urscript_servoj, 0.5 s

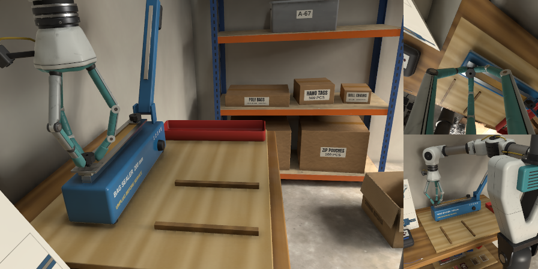R joints 92 -1 -105 45 -78 80 -46, 633 110 133, 0 0 -100, 2 -100 0, 20, tips 0 -17 198, 13 8 199, -14 9 199. Torso joints 439. Base. Camera 351 551 349, 18 -91 -36, -98 -17 -6
servoj([1.5999, -0.0242, -1.8327, 0.7834, -1.3694, 1.4039, -0.8000])
rq_move(226)
set_thumb([0.000, -0.017, 0.198])
set_index([0.013, 0.008, 0.199])
set_middle([-0.014, 0.009, 0.199])
set_torso([0.439])
set_base([0.000, 0.000, 0.0000])

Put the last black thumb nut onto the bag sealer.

servoj([1.6284, -0.0342, -1.9060, 0.7908, -1.3046, 1.3713, 0.5191])
rq_move(248)
set_thumb([0.000, 0.003, 0.191])
set_index([-0.014, -0.007, 0.187])
set_middle([0.012, -0.010, 0.187])
set_base([0.000, 0.000, 0.0001])
